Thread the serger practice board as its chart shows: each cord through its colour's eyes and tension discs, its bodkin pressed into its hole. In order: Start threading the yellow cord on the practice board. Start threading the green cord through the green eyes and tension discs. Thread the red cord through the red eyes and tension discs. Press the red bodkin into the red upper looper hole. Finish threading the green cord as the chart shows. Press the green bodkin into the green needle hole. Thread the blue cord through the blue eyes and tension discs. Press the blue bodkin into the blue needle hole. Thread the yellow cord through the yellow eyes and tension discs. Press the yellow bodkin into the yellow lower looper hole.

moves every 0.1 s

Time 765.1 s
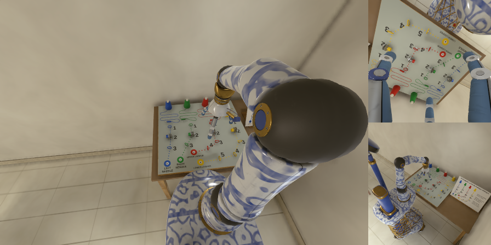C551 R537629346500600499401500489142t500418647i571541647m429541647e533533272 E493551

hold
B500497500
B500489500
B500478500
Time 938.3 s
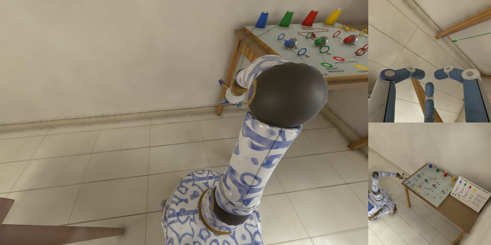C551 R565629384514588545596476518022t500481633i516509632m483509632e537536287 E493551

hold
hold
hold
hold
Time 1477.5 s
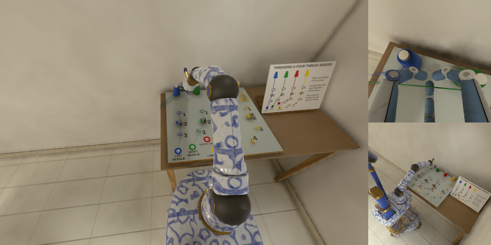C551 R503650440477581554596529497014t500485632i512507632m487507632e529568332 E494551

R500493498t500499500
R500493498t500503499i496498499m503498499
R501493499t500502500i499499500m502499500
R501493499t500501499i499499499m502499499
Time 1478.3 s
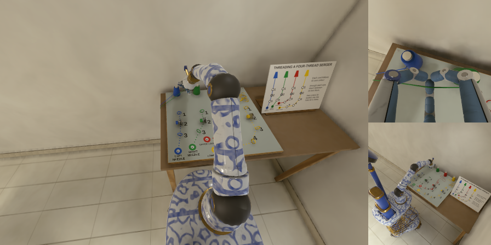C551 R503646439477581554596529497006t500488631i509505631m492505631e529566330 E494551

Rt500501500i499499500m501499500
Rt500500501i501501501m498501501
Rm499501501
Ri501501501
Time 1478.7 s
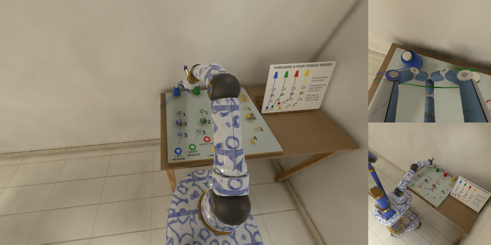C551 R503646439477581554596529497007t500488632i510506632m490506632e529566330 E494551

hold
hold
hold
hold
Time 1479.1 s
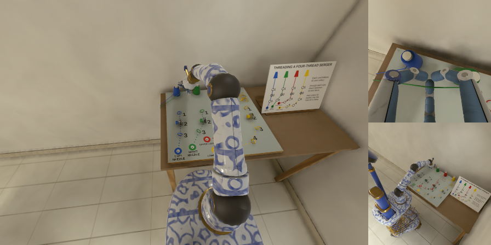C551 R503646439477581554596529497008t500488632i510506632m490506633e529566330 E494551

R500494499
R499488498501500501500
R497485496502500501500
R496484495502500501500
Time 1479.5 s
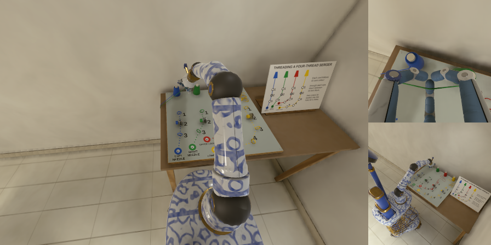C551 R502641438476580556595530498008t500488632i510506632m490506633e530563328 E494551

R494484494503500502500
R493485493504500502500
R493486492504500502500
R493486492504500502500
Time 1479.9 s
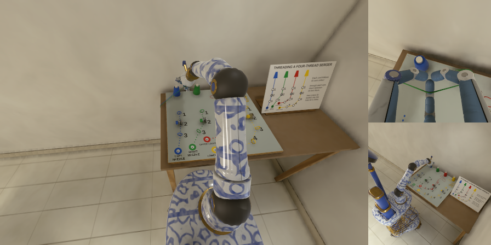C551 R499635435474575560594533500008t500488632i510506632m490506633e530558323 E494551

R493486492504500502500
R492487491504500502500
R493488491504500502500
R494490492504500501500
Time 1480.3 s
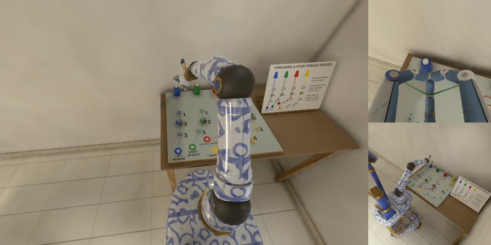C551 R496629431472570565593536502008t500488632i510506632m490507633e531553318 E494551

R495494495
hold
R500500500500500501500m500499500
hold
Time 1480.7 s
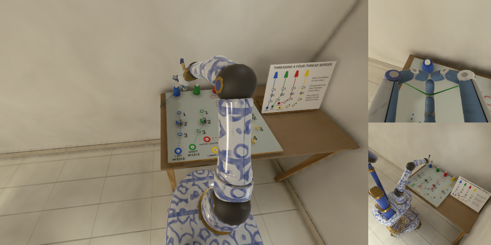C551 R495628430471569566593536502008t500488632i510506632m490506633e531552317 E494551

hold
hold
hold
R496496499
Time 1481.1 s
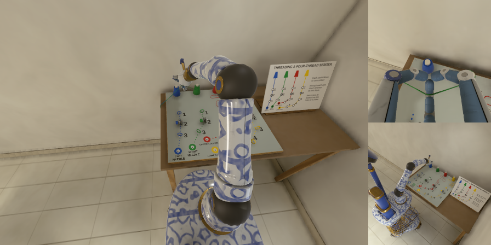C551 R495628430471569566593537502008t500488632i510506632m490506633e531552317 E494551

R492492497
R488490496
R486489495
R484487495
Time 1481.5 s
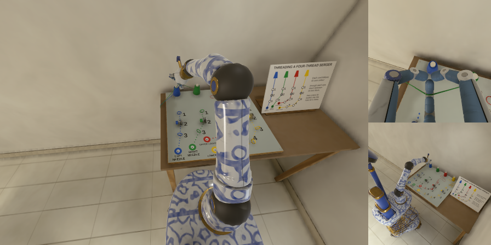C551 R490623429471569566593537502008t500488632i510506632m490506633e528550315 E494551

R484486495
R484487495
R484487494
R484487494
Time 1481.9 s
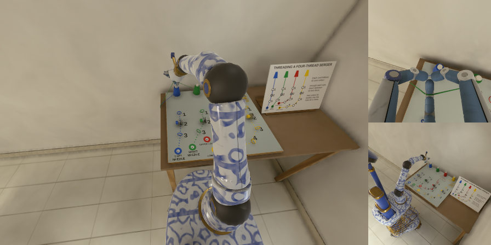C551 R483618427471569566593536502008t500488632i510506632m490506633e523548312 E494551

R484487495
R484487495
R484487495
R486489496
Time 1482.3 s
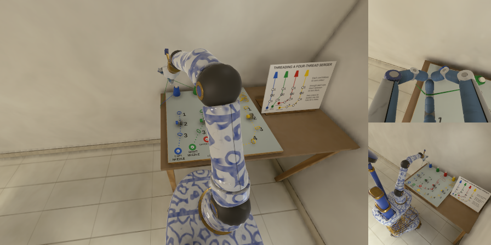C551 R476612425471569566593537502008t500488632i510506632m490506633e518547309 E494551

R489491497
R494494498m500500499
hold
hold
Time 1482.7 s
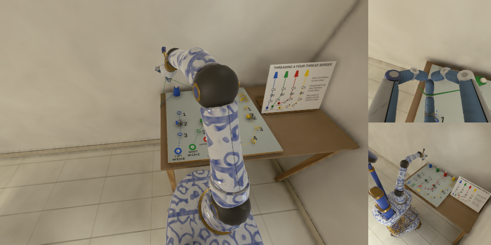C551 R474610424471569566593536502008t500488632i510506632m490506632e516547308 E494551

hold
hold
hold
hold
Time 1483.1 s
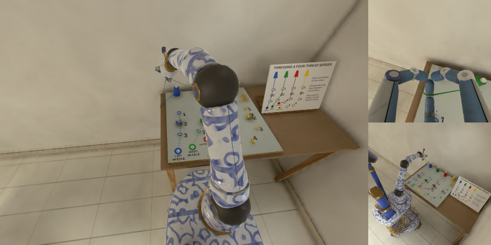C551 R474610424471569566593536502008t500488632i510506632m490506632e516547308 E494551

hold
hold
hold
hold
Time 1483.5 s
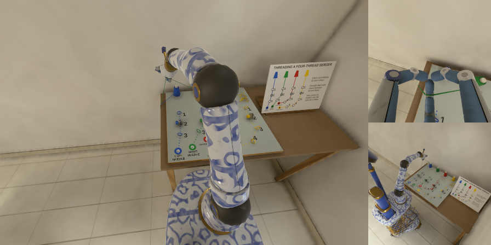C551 R474610424471569566593536502008t500488632i510506632m490506632e516547308 E494551

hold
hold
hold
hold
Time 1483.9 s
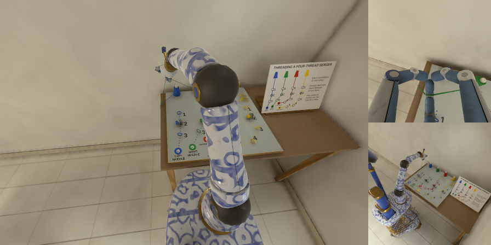C551 R474610424471569566593536502008t500488632i510506632m490506632e516547308 E494551

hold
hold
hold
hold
